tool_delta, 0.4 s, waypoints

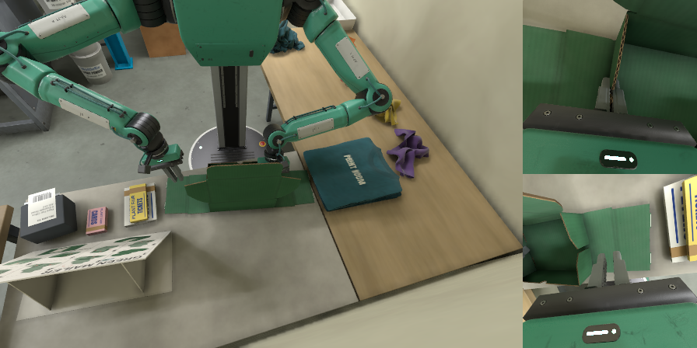R -225 747 422, 28 94 -18, -95 26 -16, 12. L 106 843 451, 4 88 -47, -99 -2 -12, 2. Base. Camera 863, 7 85 51, 100 -8 0

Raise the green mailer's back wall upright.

R507589488528482506495 L498498507490502494498 B500500500
